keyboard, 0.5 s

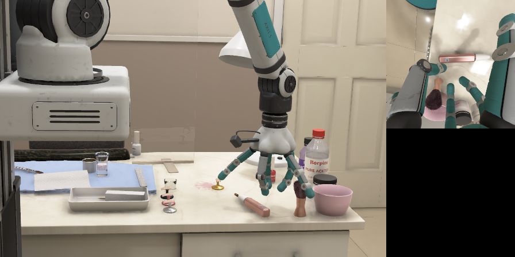R 196 440 1390, 0 100 0, 52 1 85, 38, tips 0 -27 146, 113 -36 129, 16 22 146, -16 22 146, -113 -36 129. Camera 504, 1 21 98, 100 -3 0

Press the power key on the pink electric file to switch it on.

> a3 f26 w5
